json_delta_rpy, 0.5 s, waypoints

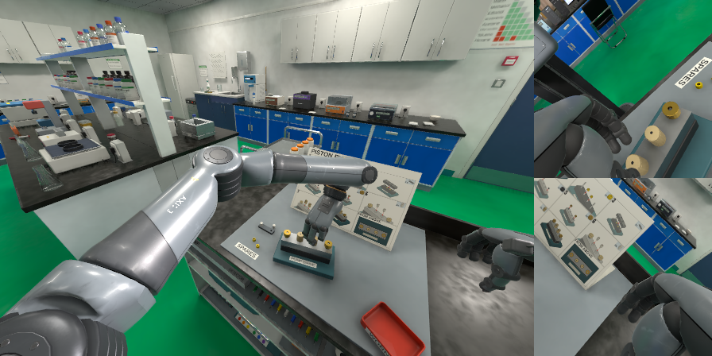R 514 -283 225, 0 0 -100, 100 0 0, 57, tips 17 10 124, 27 83 125, 6 84 125, -16 84 121. L 554 54 137, 9 -4 -100, 95 -31 10, 29, tips 17 -24 123, 26 -70 125, 6 -70 125, -13 -40 67. Base. Camera 133 36 583, 78 34 -52, 40 -92 0

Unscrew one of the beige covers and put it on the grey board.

{"right": {"position": {"x": -0.1, "y": -0.1, "z": -0.1}, "thumb": {"thumb_x": 0.1, "thumb_y": -0.3, "thumb_z": 0.0}, "index": {"index_x": 0.1, "index_y": 0.2, "index_z": 0.0}, "middle": {"middle_x": 0.0, "middle_y": -0.4, "middle_z": 0.1}, "ring": {"ring_x": -0.1, "ring_y": -0.4, "ring_z": 0.0}}, "left": {"position": {"x": 2.5, "y": 1.4, "z": -18.2}, "rotation": {"roll": 0.3, "pitch": -0.1, "yaw": -0.4}, "grip": 0.27, "thumb": {"thumb_x": 0.1, "thumb_y": -0.1, "thumb_z": 0.0}, "index": {"index_x": 0.0, "index_y": 2.0, "index_z": 0.0}, "middle": {"middle_x": 0.0, "middle_y": 3.0, "middle_z": 0.0}, "ring": {"ring_x": -0.1, "ring_y": 0.0, "ring_z": 0.1}}, "base": {"forward": 0.2, "left": 0.0, "turn_left": 0.0}}
